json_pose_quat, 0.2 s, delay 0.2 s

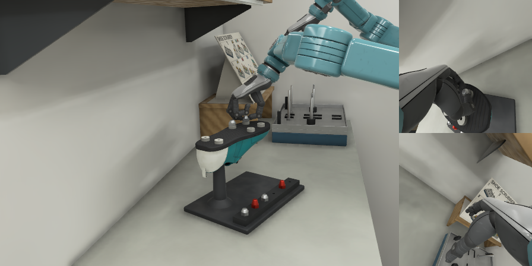R 532 -195 354, 0 0 -100, 100 0 0, 96, tips 15 -12 123, 21 106 124, 4 106 125. L 585 160 196, 0 0 -100, -82 -57 0, 6, tips 18 -31 105, 18 -60 107, 7 -43 71. Base. Camera 197 1125 470, 47 -84 -28, -88 -48 -5
{"right": {"position": [0.532, -0.195, 0.354], "rotation": [0.000, -0.707, -0.707, 0.000], "gripper": 0.096, "thumb": [0.015, -0.012, 0.123], "index": [0.021, 0.106, 0.124], "middle": [0.004, 0.106, 0.125]}, "left": {"position": [0.585, 0.160, 0.196], "rotation": [0.002, -0.886, 0.463, 0.001], "gripper": 0.006, "thumb": [0.018, -0.031, 0.105], "index": [0.018, -0.060, 0.107], "middle": [0.007, -0.043, 0.071]}, "base": [0.000, 0.000, 0.000]}

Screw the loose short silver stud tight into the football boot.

{"right": {"position": [0.532, -0.196, 0.353]}, "left": {"position": [0.587, 0.159, 0.196], "rotation": [-0.003, -0.595, 0.804, 0.001], "gripper": 0.000, "thumb": [0.018, -0.035, 0.104], "index": [0.019, -0.055, 0.106], "middle": [0.007, -0.043, 0.066]}}
